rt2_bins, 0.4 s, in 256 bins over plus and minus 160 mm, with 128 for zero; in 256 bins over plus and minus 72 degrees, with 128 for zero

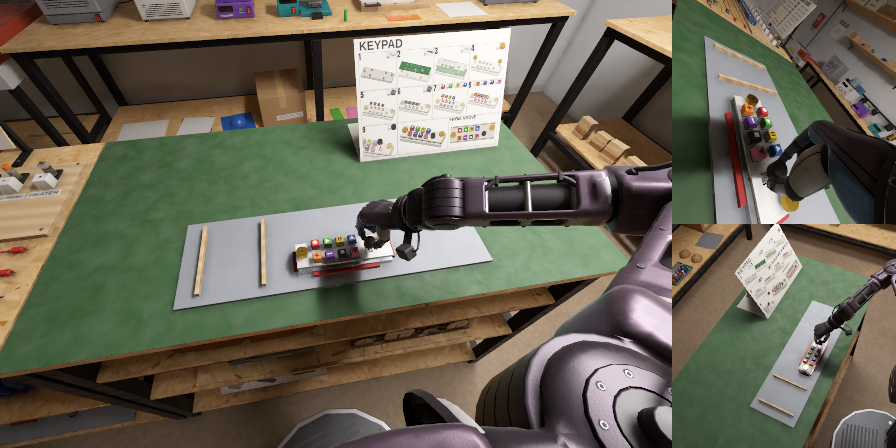R 407 -232 68, 5 3 -100, 89 44 5, 9, tips 13 24 105, 13 53 105, 5 38 56, -8 34 50, -18 34 45. Base. Head -24 52. Camera 119 -33 554, 57 -25 -78, -40 -92 0

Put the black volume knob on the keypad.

0 129 127 125 128 128 128 255 128 128 128 128 128 128 128 128 128 128 128 128 128 128 128 128 128 128 128 128
